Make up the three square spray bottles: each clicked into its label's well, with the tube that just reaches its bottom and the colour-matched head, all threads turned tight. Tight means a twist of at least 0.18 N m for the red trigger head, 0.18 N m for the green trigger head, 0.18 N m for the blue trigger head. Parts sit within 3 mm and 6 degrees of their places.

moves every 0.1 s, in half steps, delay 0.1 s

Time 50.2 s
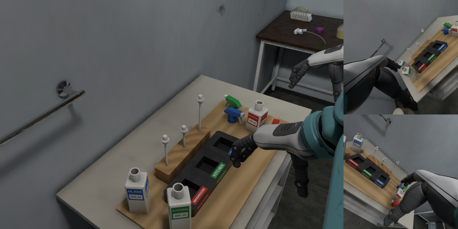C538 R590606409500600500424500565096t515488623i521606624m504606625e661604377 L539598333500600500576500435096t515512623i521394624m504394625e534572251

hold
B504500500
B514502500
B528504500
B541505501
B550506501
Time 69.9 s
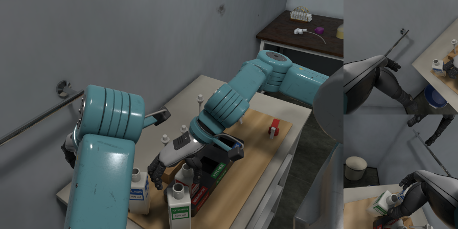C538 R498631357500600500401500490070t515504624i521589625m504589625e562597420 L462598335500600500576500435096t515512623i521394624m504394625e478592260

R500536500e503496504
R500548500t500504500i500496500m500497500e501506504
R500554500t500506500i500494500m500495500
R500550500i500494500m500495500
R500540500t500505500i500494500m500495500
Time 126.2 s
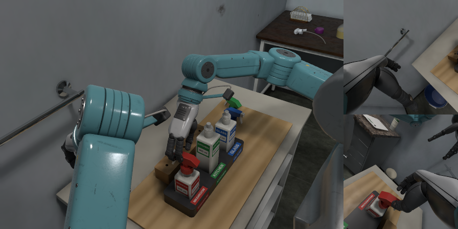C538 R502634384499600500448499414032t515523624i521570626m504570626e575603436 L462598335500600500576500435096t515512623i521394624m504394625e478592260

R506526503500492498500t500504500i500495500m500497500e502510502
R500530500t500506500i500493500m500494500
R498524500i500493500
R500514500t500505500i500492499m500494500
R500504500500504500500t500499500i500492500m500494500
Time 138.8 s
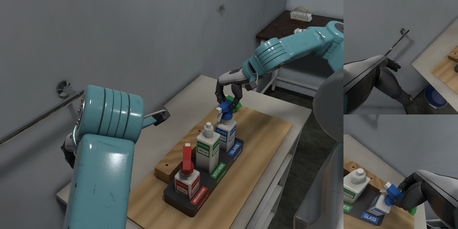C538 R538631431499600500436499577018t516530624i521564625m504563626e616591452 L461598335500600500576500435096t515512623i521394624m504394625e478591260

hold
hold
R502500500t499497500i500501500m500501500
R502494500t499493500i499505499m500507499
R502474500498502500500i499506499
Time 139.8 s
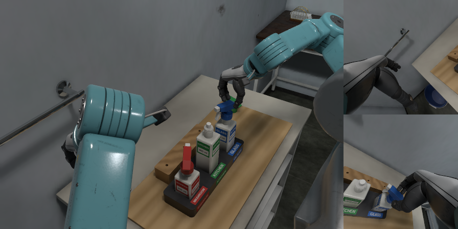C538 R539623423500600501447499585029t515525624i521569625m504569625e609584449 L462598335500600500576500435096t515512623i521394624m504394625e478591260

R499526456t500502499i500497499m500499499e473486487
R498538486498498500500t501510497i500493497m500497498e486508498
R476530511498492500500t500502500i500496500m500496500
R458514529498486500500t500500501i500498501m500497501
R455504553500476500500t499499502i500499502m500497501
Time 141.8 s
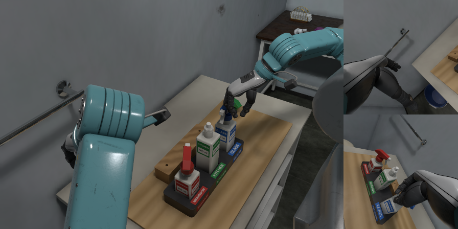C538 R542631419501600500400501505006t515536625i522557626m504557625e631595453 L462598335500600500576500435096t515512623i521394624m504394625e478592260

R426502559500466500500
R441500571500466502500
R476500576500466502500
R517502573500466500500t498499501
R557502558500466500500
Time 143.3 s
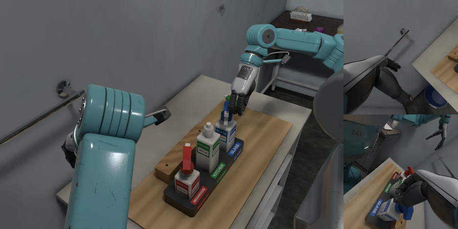C538 R545632423500600500438500422006t515536625i521557626m504557625e627603455 L462598335500600500576500435096t515512623i521394624m504394625e478592260

R419502500500472500500e401500488
R442500513500478500500
R465500520500484500500
R484502514t498500500
R493502505502498502500
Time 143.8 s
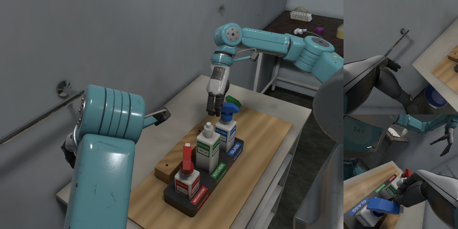C538 R529632425501600500455500411006t516537625i521557626m504558625e604602452 L462598335500600500576500435096t515512623i521394624m504394625e478592260

R500500502
Rt499499500
R500500502500500500500t499498500
hold
R500490500
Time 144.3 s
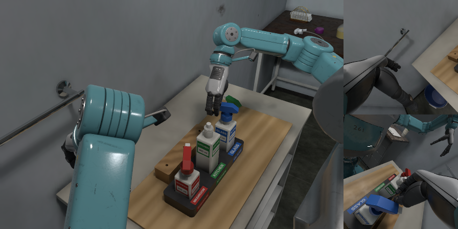C538 R528632425500600500456500410005t515537624i521557626m504558625e604602452 L462598335500600500576500435096t515512623i521394624m504394625e478592260

R500474500
R507468505500494500500t500494500i500505500m500505500
R521478511500484500500t501489500i500511500m500511500
R530490516500478500500t501489500i500512500m500512500
R532498520500478500500
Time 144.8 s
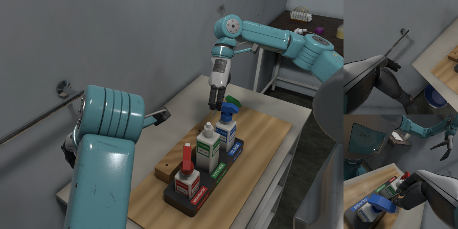C538 R531626427500600500463500407021t515529624i521565626m504565625e603600452 L462598335500600500576500435096t515512623i521394624m504394625e478592260

R530500518498478500500
R528500516498480500500
R519508510500486498500t500499500
R509522505e506506503
R502530500t500506500i500494500m500495500e506506503
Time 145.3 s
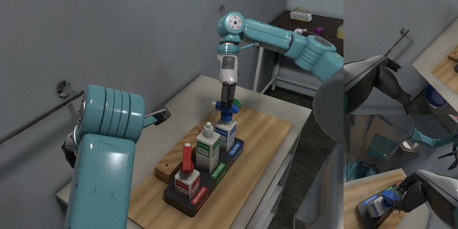C538 R538627430500600500478500402032t515524624i521570626m504571625e606602452 L462598335500600500576500435096t515512623i521394624m504394625e478592260

R500526500500500500500t500505500
R500518500t500505500i500494500m500495500
Rt500499500i500494500m500495500
R500502500500516500500t500499500i500494500m500495500
R500500500500546500500i500498500m500495500
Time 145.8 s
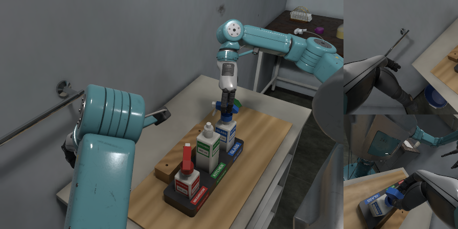C538 R538632431501600500477500403021t515527625i521563626m504563626e607604453 L462598335500600500576500435096t515512623i521394624m504394625e478592260

R500500502500568500500m500494500
R500500504500576500500t501513497i500491497m500496498e565494508
R501500504500576500500t502525492i499482494m500492496
R501500504500576502500t504533487i499476490m501488494
R501500504500568502500m501488494
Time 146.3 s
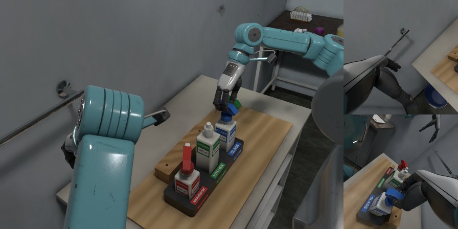C538 R538632431501600500425501434017t515529624i520560626m504562626e620603455 L461598335500600500576500435096t515512623i521394624m504394625e478592260

R501500504500554500500t504531487e537482497
R501500506500544500500i503476489
R503500506502542500500t503530487
R503500504502542500500
R504500502500540500500
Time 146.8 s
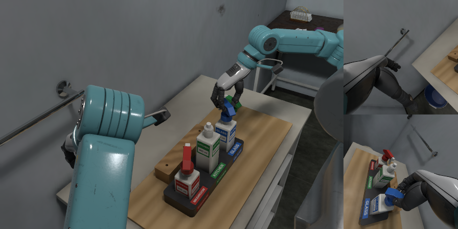C538 R538632431500600500402500478016t515530624i524559626m505563626e629599454 L461598335500600500576500435096t515512623i521394624m504394625e479591260

R504498502500540500500i495479490m499487494
R503498504500542500500
R503498504502542498500
R505498511502542498500t508530488i504477490
R505498511500536500500
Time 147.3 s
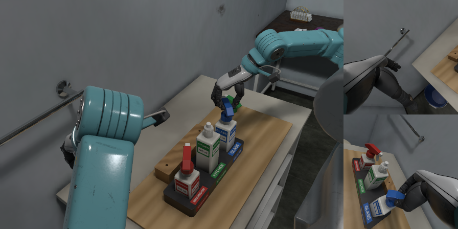C538 R538633430500600500400500510016t509530623i516559625m503563625e629598454 L461598335500600500576500435096t515512623i521394624m504394625e479591259

R505498509500528500500
R502500500500490500500t511531487i497481491m501484493
hold
hold
R502500498t511531487i493481491m499485494
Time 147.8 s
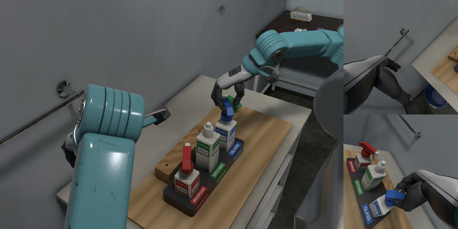C538 R538633431499600499401500514016t512530624i527557625m506564625e629597454 L462598335500600500576500435096t515512623i521394624m504394625e479591260

hold
Rt507518495i497489496m499491497
Rt502502500i507497500m501499500
R504498502t502499500i507499500m501501500
Rt502499500i504500500m501501500
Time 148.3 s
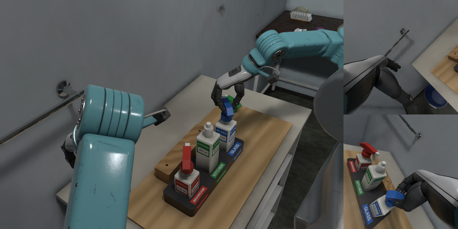C538 R538632431500600499401500514018t510529624i525559626m505565626e629597454 L461598335500600500576500435096t515512623i521394624m504394625e479591260

Rt501498500i502501499m501501499
Rt501497500i501502499m501502499
R500494500t502493500i500511499m500507499
R500480500t503496500i497513499m499507499
R500462502i496508501m498504500
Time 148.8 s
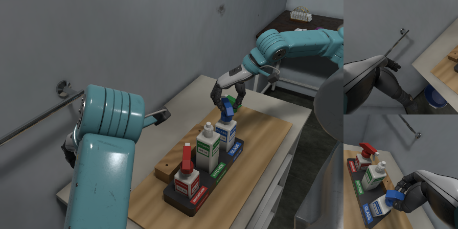C538 R538631430500600499401500515030t512523624i528566625m506571625e629597454 L462598335500600500576500435096t515512623i521394624m504394625e479591260

R501440508500498500500i496502501m499499500
R507440525500492500500i496499501
R516462552500484498500t501500501m500498500
R523494575500476498500
R528524586500472500500e536524500
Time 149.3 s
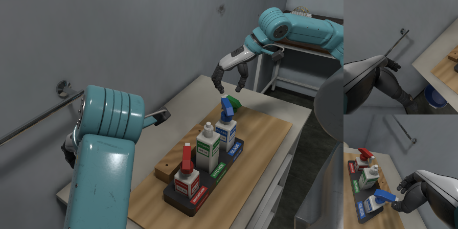C538 R540620438501600499400501506034t515522624i522571626m505571625e630594453 L462598335500600500576500435096t515512623i521394624m504394625e479591260

R529544588500470500500
R528554586502468500500
R526562584502466500500
R526564582502466500500
R526564582502468500500
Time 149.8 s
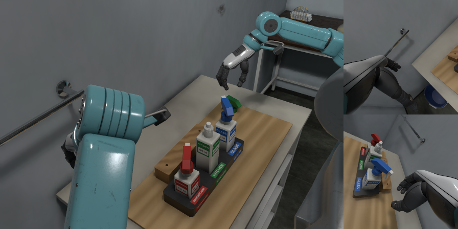C538 R547633461501600499403500477033t515523625i521571626m505571625e637602454 L462598335500600500576500435096t515512623i521394624m504394625e479591259

R526564580502468500500
R525568578500468498500
R523570575502468498500
R521570571502468500500
R520570563502470500500
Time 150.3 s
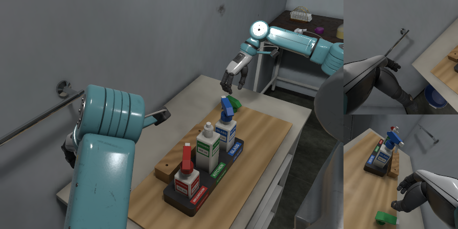C538 R555652484500600499415500447033t515523625i521571626m505571625e627611455 L462598335500600500576500435096t515512623i521394624m504394625e479591259

R516564548502474498500
R508548529502482498500
R504528515502490500500
R501512504
hold
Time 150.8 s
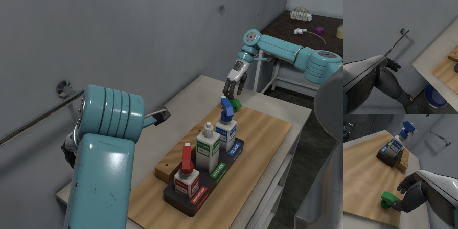C538 R557663491500600500423500436033t515523625i521571626m505571625e616615454 L461598335500600500576500435096t515512623i521394624m504394625e479591260

hold
R498516502t500503500i500497500m499498500
R498532502t500506500i500494500m499495500e492506501
R498538502t500506500i500494500
R500532502t500506500i500494500m500495500
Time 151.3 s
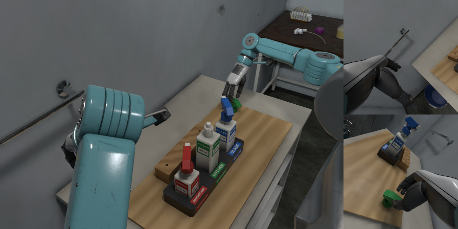C538 R557668491500600500423500436026t515526625i521567626m504568625e615616454 L461598335500600500576500435096t515512623i521394624m504394625e479591260

R500520500t500505500i500494500m500495500
Rt500500499i500494499m500495500
Rt500502499i500498499m501500500
Rt501512497i499493498m501498499
Rt502523493i499488496m500496498
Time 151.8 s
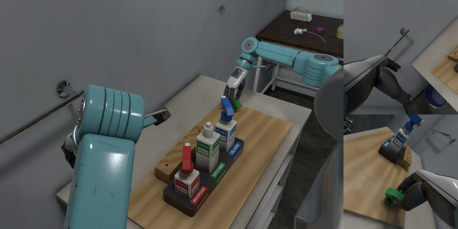C538 R557671491500600500423500436019t515529624i521562626m504563625e615617454 L462598335500600500576500435096t515512623i521394624m504394625e479591260

Rt503529490i499483494m500492497
R500498500t503527490i499482493
R498486500
R491472495
R468454484
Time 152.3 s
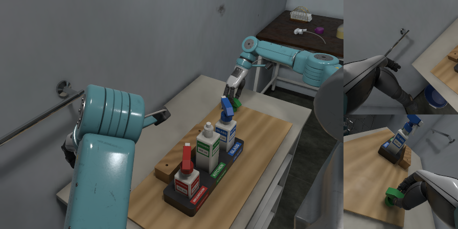C538 R556669491500600500423500436016t515531624i522562626m504563625e615617454 L462598335500600500576500435096t515512623i521394624m504394625e479591260

R443446473
R426442463500502500500
R419444456
R420446448500502500500
R423446442500502500500e469470492
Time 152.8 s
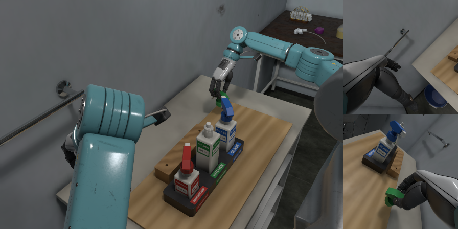C538 R537654481501600500423501437016t515531624i522562626m504563625e607611453 L462598335500600500576500435096t515512623i521394624m504394625e479591260

R427446437500504500500
R434446433
R441446426500504502500
R447444421
R458442418500504502500e493470495
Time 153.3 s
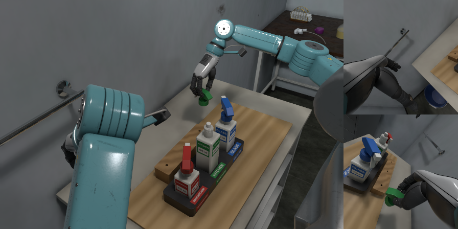C538 R520639462501600501421501439016t515531624i522562626m504563625e601604451 L462598335500600500576500435096t515512623i521394624m504394625e479591260

R466442413e495466495
R475444408498502500500
R483446407498504500500
R493446406
R504448404
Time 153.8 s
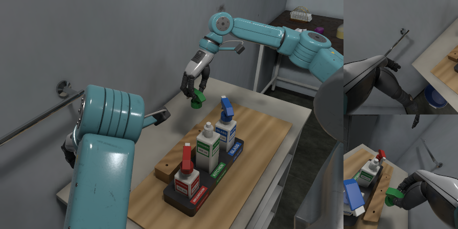C538 R515624437501600501419501442016t515531624i522562626m504563625e600595450 L461598335500600500576500435096t515512623i521394624m504394625e479591260

R512452403498502502500e511464495
R518458402498504500500t504525490m500491496e513466496
R524468404e509470495
R525484412500502500500
R520498438
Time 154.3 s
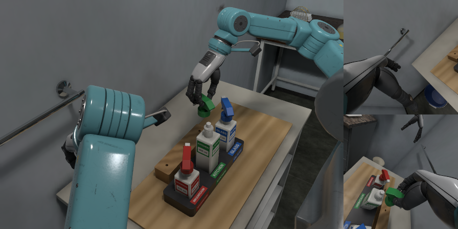C538 R519615414500600500417501444016t515531624i522562626m504563625e602589449 L461598335500600500576500435096t515512623i521394624m504394625e479591259

R515510464
R506510485498500500500
R500506496
R500502500498500500500
hold
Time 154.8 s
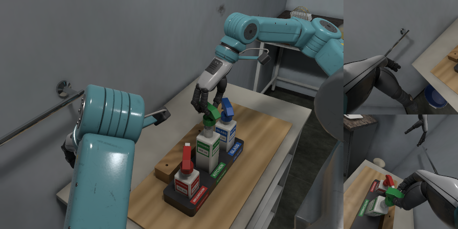C538 R521616407500600500417500444016t515531624i522562626m504563625e603587449 L461598335500600500576500435096t515512623i521394624m504394625e479591259

hold
R500502504
R501504506498500502500
R501512504
R500518502
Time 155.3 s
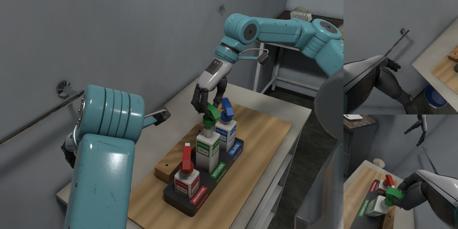C538 R521617408499600499417499444016t515531624i522562626m504563625e604588449 L462598335500600500576500435096t515512623i521394624m504394625e479591259

R500520500
R500520500
R500520500
R500518500500508500500
R500512500500542500500
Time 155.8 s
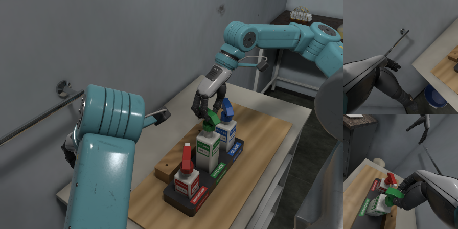C538 R521622408499600499417499445016t515531624i522562626m504563625e605591450 L462598335500600500576500435096t515512623i521394624m504394625e479591259

R502504500502580500500e525450491
R504502499502600500500
R502502498500604500500
R502502498500606500500
R504502499502608500500t503521493i499484494m501492497e447440453
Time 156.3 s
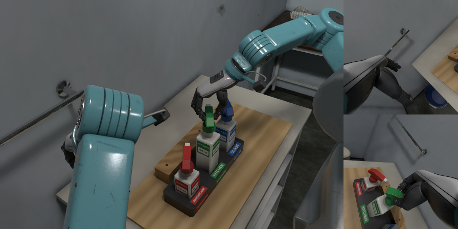C538 R521623408499600500404499528016t515532624i522562626m504564625e605577445 L461598335500600500576500435096t515512623i521394624m504394625e478591260

R504502499502608500500t501509498i499493498m500496499e435440440
R502502498502606500500t499500500i500499500m500499500
R502502498502574498500t500501500i500499500m500499500
R504502499502532498500
Rm500498499
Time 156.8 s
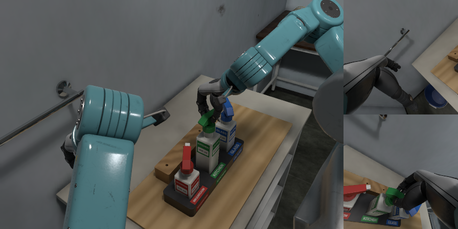C538 R521623408499600502446498584019t515530624i522564626m504565626e591567433 L461598335500600500576500435096t515512623i521394624m504394625e478591260

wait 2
R500500500500500500500i499497499m499497499
Ri499496499
Rt500503499m500496499
Ri500496499
R500500500500500500500
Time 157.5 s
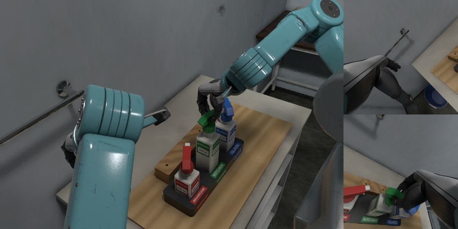C538 R521623408498600502447497585019t515530624i521564626m504565625e591567433 L461598335500600500576500435096t515512623i521394624m504394625e478591260

Ri500495499m500496499
Rt500504499
hold
Rt500505498
R502500498t500500498i500502498m500503498
R504500497500500498500t500497499i499505498m500506499
Rt500496499i499506498m501506499
Rt500495501m501505500
Ri500502501m500501501
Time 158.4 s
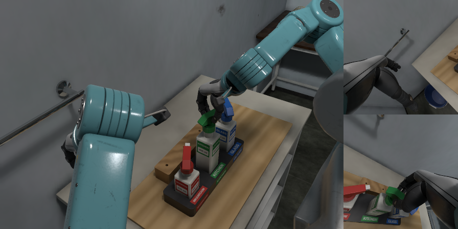C538 R521623408499600502447498585026t515528623i521567624m504569624e591567433 L462598335500600500576500435096t515512623i521394624m504394625e478591260

Rm500499501
R500490500498500498500
R500468500496500498500
R501460512496500498500
R500472534
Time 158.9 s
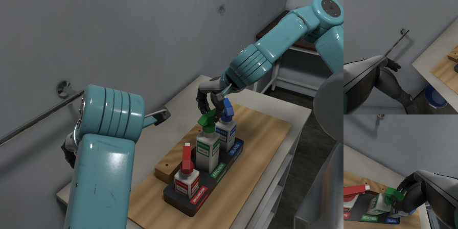C538 R522620407500600501447499585030t515524624i521570625m504570625e592567432 L461598335500600500576500435096t515512623i521394624m504394625e478591260

R500488552t501504500i500496500m500495500
R501502561t501510500i500490500m500490500
R500518550t500511500i500489500m500489500
R501534526t500502500i500499500m500499500
R512536499502496500500t501510498i500494498m500497499e507508509
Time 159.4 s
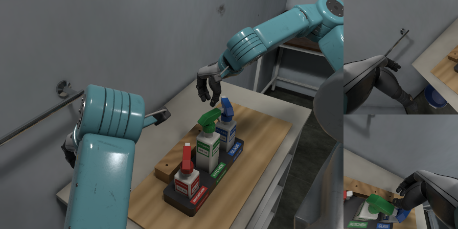C538 R522619420501600500447501585012t515533624i521560625m504560625e597570438 L462598335500600500576500435096t515512623i521394624m504394625e478591260

R535522480502490500500t500502500i500497500m500497500e523498509
R552508458500482500500e533492508
R555502430498474500500t500502499i500498499m500498499
R541500412500468500500t501513496i499491497m500495498
R519500410500466498500t502516494i499490496m500494498
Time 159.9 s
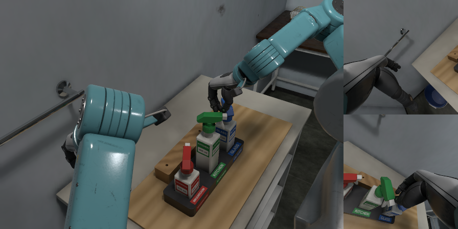C538 R531623412500600500436500577004t515538623i521557625m504557625e603569440 L462598335500600500576500435096t515512623i521394624m504394625e478591260

R490502422498466498500t501509497i500494498m500497499
R455502444498466498500t499492503i501503502m500504502
R431502471498466500500i501504502
R425502501498466500500e475522503
R432502532500466500500e494530517
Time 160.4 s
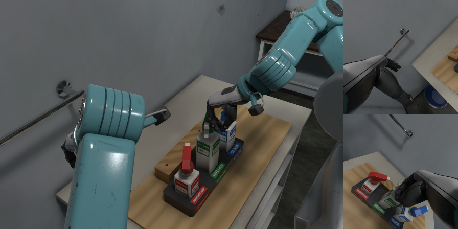C538 R525623394501600500416501554001t515540623i521556625m504555625e594569436 L462598335500600500576500435096t515512623i521394624m504394625e478591260

R443502566500466502500m500503501e512538530
R459502586500466502500
R482502593500466502500
R510500580500466502500
R545500558500466500500t499499500i500499500m500499500
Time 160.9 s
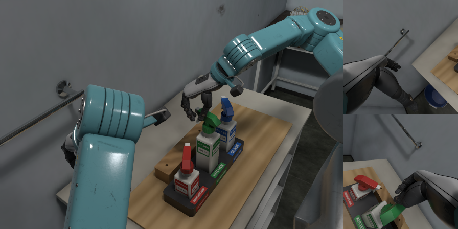C538 R512624410501600500403501525006t516537624i521558626m504558626e598579443 L461598335500600500576500435096t515512623i521394624m504394625e478591260

R575500526500466500500
R596500494500466500500
R595502467500466500500t499497501e577516516
R575502449498466498500e550506506
R540502436498464498500t500499500e510498499
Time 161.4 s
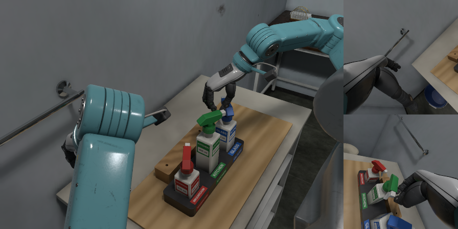C538 R531624415500600501400500493006t515537624i521557626m504557626e618587451 L462598335500600500576500435096t515512623i521394624m504394625e478592260

R501500430500464498500
R468502434500466498500t501501500
R442502448498466498500
R422502476498466500500
R408502509500466500500
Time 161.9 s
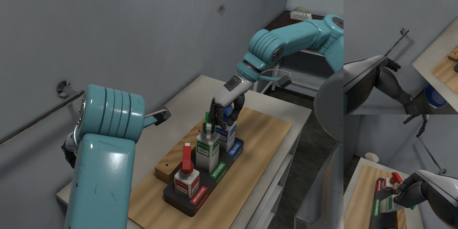C538 R528624398501600501409501459006t515536625i521557626m504556625e605587449 L462598335500600500576500435096t515512623i521394624m504394625e478591260

R411504533500466500500m500502500
R429502550500466502500e445524485
R462502564500466502500
R501502573500466502500t498499500m500499500
R539502571500466500500m500499500
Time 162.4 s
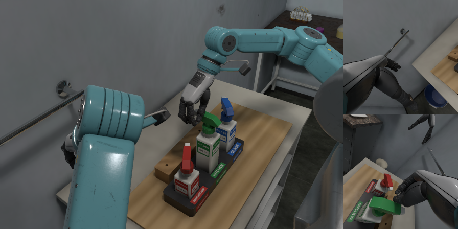C538 R511624409501600500426501433005t516537625i521557626m504558625e593594447 L461598335500600500576500435096t515512623i521394624m504394625e479591260

R574500566500466500500t498498500
R587500545500468500500
R578500518502470500500e552508519
R559500493502474498500t501500500e535502510
R539500479500480498500i500500499e518500504
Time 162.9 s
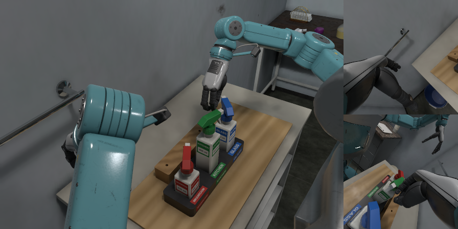C538 R529624421500600500449500414006t514536625i521557626m504557625e606598452 L462598335500600500576500435096t515512623i521394624m504394625e478592260

R523500477498486498500
R512500487i500501500
R502502496500498500500
hold
R500500500m500501500
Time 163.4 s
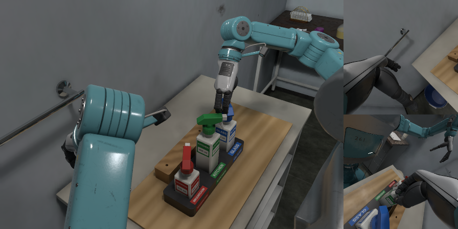C538 R533625417501600500456500410006t515536625i521557625m504557625e607598452 L462598335500600500576500435096t515512623i521394624m504394625e479591260

R500490500
R500472500
R491464493500492500500t500496500i500505500m500506500
R476476479500476500500t500490500i500511500m500511500
R464490469500462500500t500488500i500512500m500512500
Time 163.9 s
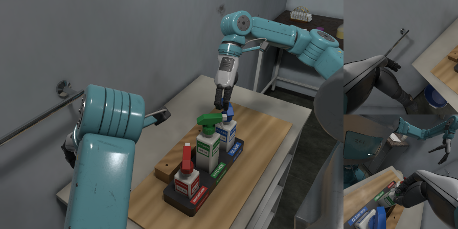C538 R533620417500600500458500409009t515535625i521558625m504559625e605596451 L462598335500600500576500435096t515512623i521394624m504394625e479591260

R460498469500460500500
R464500469500462500500
R469502472500466500500e441494469
R476508479500474500500e459494475
R487520490
